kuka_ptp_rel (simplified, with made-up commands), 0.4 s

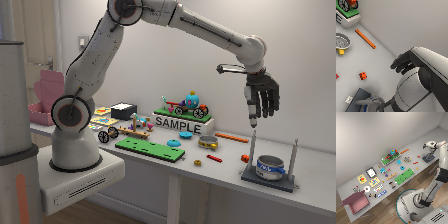R joints 45 21 90 22 52 -93, 595 -399 222, 4 -18 -98, 98 18 0, 115, tips 21 -2 177, 30 134 178, 5 135 179, -18 136 173, -39 137 151. Torso joints 462. Base. Camera -429 -768 532, 75 59 -28, 63 -78 5

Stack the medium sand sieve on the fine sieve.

PTP_REL {A1 -6.56, A2 -3.22, A3 4.73, A4 0.56, A5 -1.94, A6 1.14}
GRIP(116.0)
SET_little({little_x -0.6, little_y 2.1, little_z -1.3})
